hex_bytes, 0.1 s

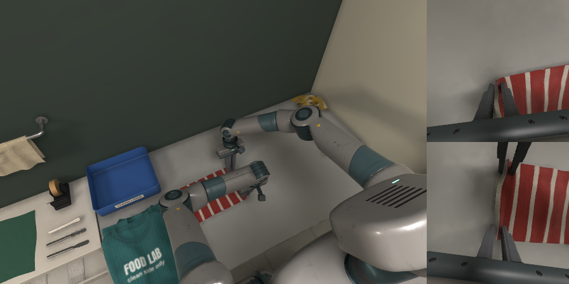R 45 1104 675, 1 98 -18, -91 -7 -42, 16. L 108 1103 537, -12 98 13, -91 -6 -41, 17. Base. Camera 1119, -3 79 61, 100 4 0

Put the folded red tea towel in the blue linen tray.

8038098017F37FF800E868018157FB7FE808803E9C800800800
